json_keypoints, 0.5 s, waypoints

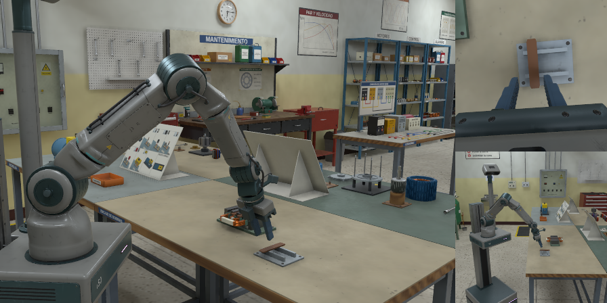R 548 296 935, 26 27 -93, 71 -70 -1, 40. Base. Camera 520 -1005 1412, -6 98 -17, 100 6 1
{"arm": {"points": [516.8, 264.1, 1046.3, 526.5, 317.3, 935.0, 569.0, 275.0, 934.7]}, "base": [0.0, 0.0, 0.000]}

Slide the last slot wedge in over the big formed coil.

{"arm": {"points": [517.7, 256.4, 1005.3, 528.4, 310.1, 894.4, 571.0, 267.9, 894.3]}}
